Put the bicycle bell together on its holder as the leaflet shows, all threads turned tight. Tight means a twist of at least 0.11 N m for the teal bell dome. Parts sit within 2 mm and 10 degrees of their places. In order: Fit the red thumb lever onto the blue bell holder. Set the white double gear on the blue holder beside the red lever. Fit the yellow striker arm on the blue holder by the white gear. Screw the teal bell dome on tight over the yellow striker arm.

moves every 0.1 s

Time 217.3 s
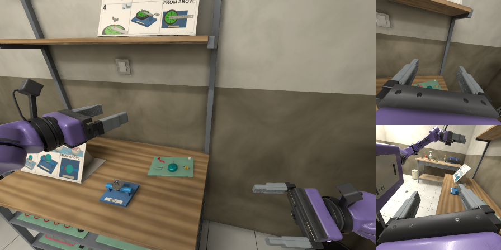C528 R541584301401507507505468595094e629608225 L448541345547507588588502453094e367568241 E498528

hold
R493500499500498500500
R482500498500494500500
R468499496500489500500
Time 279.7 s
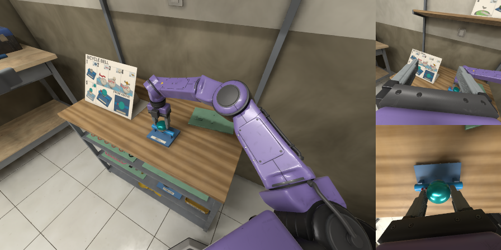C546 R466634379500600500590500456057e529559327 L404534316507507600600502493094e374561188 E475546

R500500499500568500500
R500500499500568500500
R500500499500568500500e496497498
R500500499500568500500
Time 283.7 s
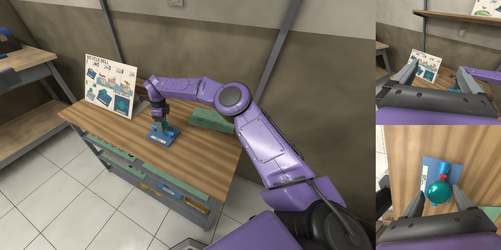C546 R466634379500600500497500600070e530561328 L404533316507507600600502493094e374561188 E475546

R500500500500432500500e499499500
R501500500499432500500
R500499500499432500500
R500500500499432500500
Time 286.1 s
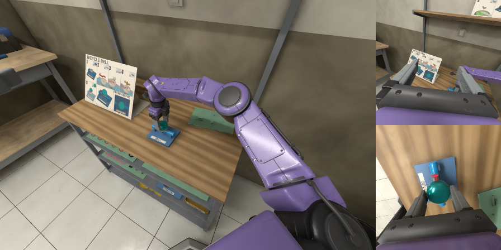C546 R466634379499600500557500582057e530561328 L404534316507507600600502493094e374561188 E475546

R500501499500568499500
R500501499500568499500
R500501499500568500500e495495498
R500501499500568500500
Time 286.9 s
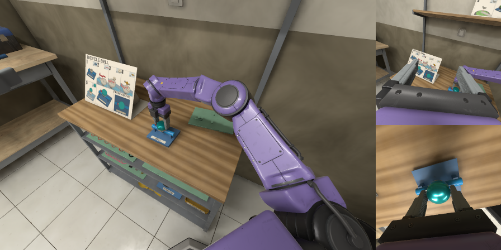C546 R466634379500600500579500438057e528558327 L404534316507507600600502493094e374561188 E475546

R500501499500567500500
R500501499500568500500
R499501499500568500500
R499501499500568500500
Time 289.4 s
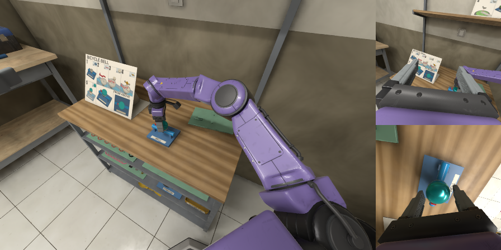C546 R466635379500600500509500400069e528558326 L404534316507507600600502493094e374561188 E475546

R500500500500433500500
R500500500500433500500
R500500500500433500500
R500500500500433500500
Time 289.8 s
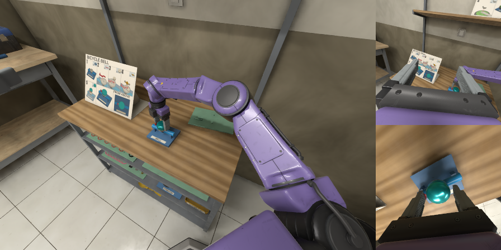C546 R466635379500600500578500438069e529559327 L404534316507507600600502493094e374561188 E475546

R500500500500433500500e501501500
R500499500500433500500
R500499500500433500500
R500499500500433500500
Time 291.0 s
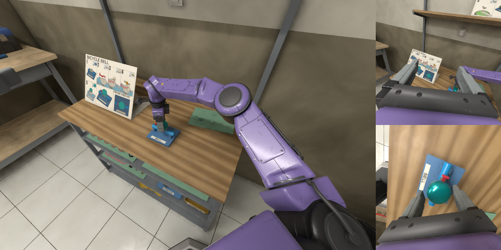C546 R466635379500600500494500600069e530561328 L404534316507507600600502493094e374561188 E475546

R500500500500463500500e498498499
hold
R500499500500492500500
hold
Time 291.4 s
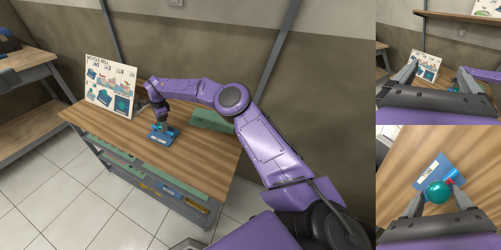C546 R466635379500600500454500589069e530561328 L404534316507507600600502493094e374561188 E475546

hold
hold
R500500500500502500485
R500500500500504500500
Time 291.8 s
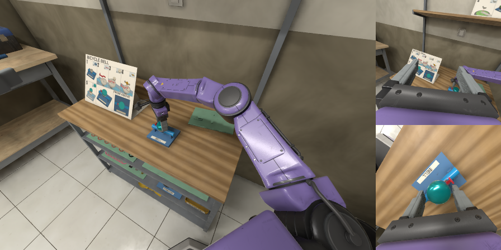C546 R466635379500600500453500588058e530561328 L404534316507507600600502493094e374561188 E475546

R500500500500515500500
R500500500500527500500
R500500500500541500496
R500500500500550500500
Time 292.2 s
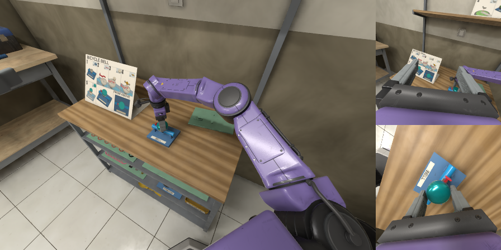C546 R466635379500600500478500598058e530561328 L404534316507507600600502493094e374561188 E475546

R500500500500555500500
R500500499500557500500
R500500499500557500500
R500500499500558500500
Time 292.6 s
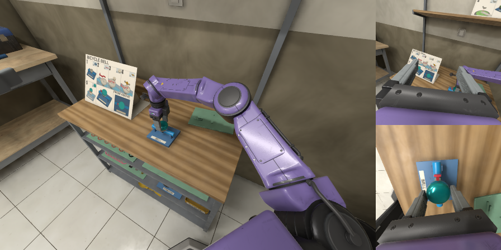C546 R466635379500600500544500590058e530561328 L404534316507507600600502493094e374561188 E475546

R500500499500558500500
R500500499500558500500
R500500499500557500500
R500500499500556500500e497496498
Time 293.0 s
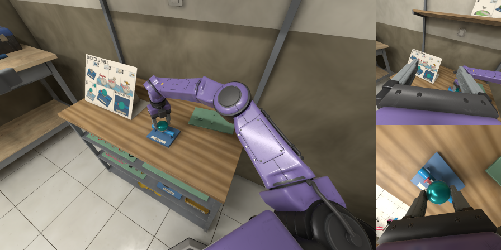C546 R466635379500600500591500541058e530560328 L404534316507507600600502493094e374561188 E475546

R500500499500553500500
R500500499500548500500
R500500499500539500500
R500500499499532500500
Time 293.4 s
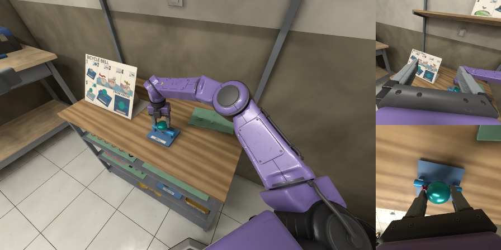C546 R466635379500600501599500484058e529559327 L404534316507507600600502493094e374561188 E475546

R500500499499525500500
R500500499500522500500
R499500499500519500500
R499500499500519500500
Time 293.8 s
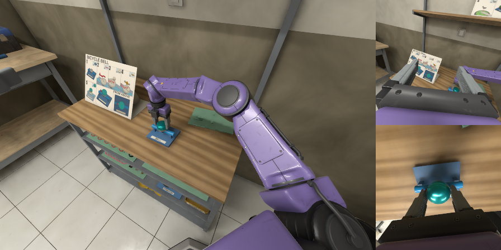C546 R466635379500600501590500457058e529559327 L404534316507507600600502493094e374561188 E475546

R500500499500519500500
R500500500500519500500
R500500500500515500500
R500500500500510500500
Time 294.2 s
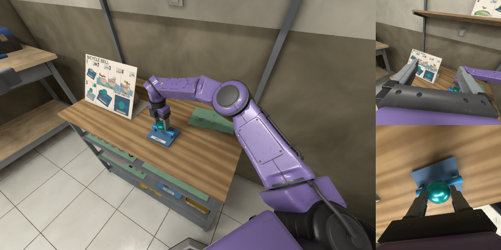C546 R466635379500600500579500438057e529559327 L404534316507507600600502493094e374561188 E475546

R500500500500507500500
R500500500500507500500
R500500500500507500500
R500500500500507500500
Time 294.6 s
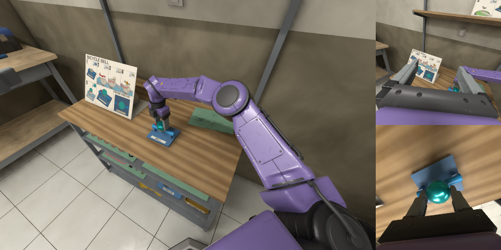C546 R466635379500600500574500432057e529559327 L404534316507507600600502493094e374561188 E475546

R500500500500507500500
R500500500500507500500
R500500500500507500500
R500500500500507500500
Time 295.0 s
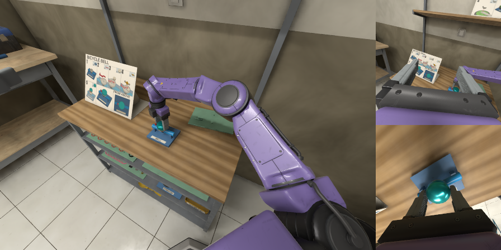C546 R466635379500600500568500427057e529559327 L404534316507507600600502493094e374561188 E475546

R500500500500507500500
R500500500500499500500
hold
hold
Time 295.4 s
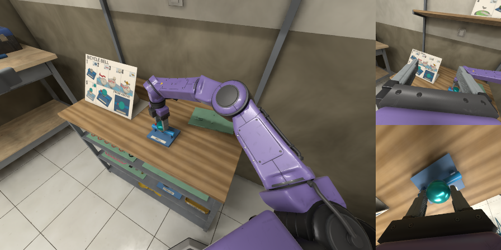C546 R466635379500600500567500426057e529559327 L404534316507507600600502493094e374561188 E475546

hold
hold
R500500500500505500500
R500500500500510500500
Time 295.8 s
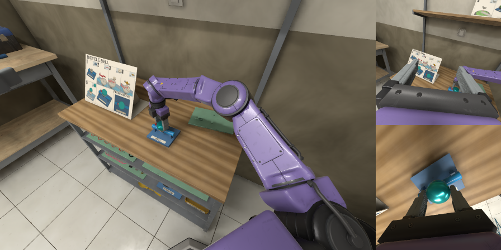C546 R466635379500600500567500426057e529559327 L404534316507507600600502493094e374561188 E475546

R500500500500510500500
hold
hold
R500500500500502500500
hold
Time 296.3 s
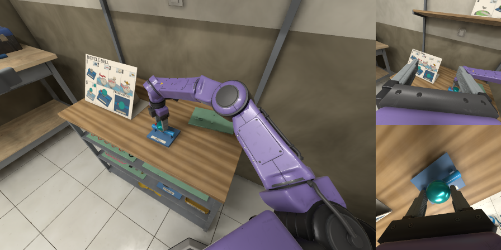C546 R466635379500600500561500421057e528559327 L404534316507507600600502493094e374561188 E475546

R500500500500502500512
hold
hold
hold
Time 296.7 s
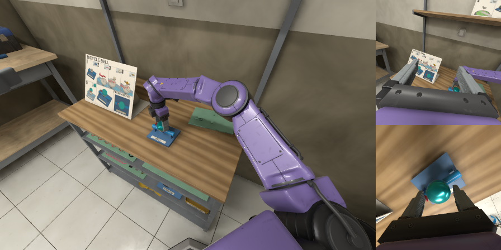C546 R466635379500600500560500420069e528559327 L404534316507507600600502493094e374561188 E475546

R500498500500500500509
R501487500
R501475499501500500508
R502464497503500502500
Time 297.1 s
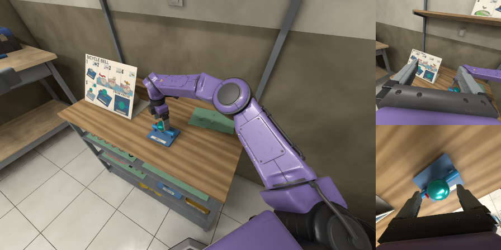C546 R466630379500600501560501420086e529557326 L404534316507507600600502493094e374561188 E475546

R504460495506500505500
R506462493510500508500
R508467491514500510505
R509471489516500511500
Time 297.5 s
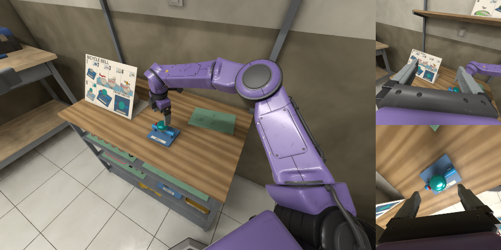C546 R468617376491599514559517421091e540546325 L404534316507507600600502493094e374561188 E475546

R509473488516500512500
R508475488514500511500
R507478489512500509503
R505483492509500507500
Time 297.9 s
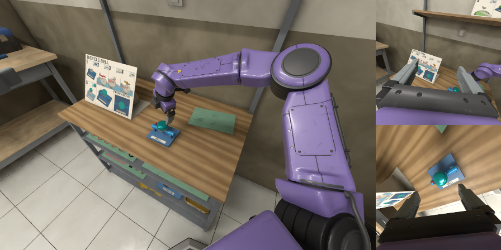C546 R471609373478593530556537426094e555537322 L404534316507507600600502493094e374561188 E475546

R503488494507500505500
R502493497
hold
hold
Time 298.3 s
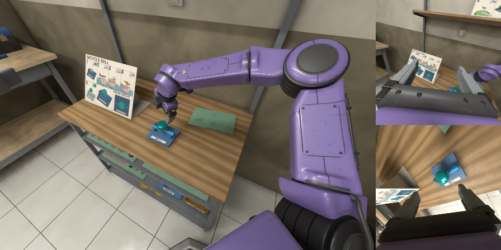C546 R471606371475590535554543428094e559534320 L404534316507507600600502493094e374561188 E475546

hold
hold
hold
hold
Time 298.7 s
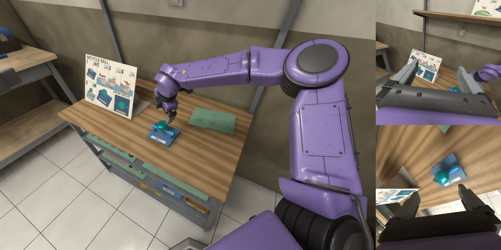C546 R471606371475591535554542428094e559534320 L404534316507507600600502493094e374561188 E475546

hold
hold
hold
hold
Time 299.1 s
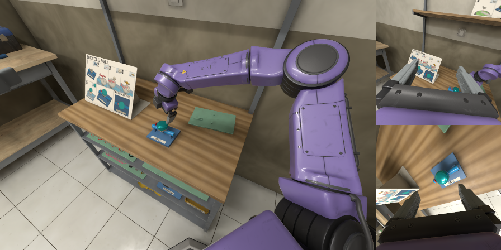C546 R472606371475591535554542428094e559534320 L404534316507507600600502493094e374561188 E475546

done
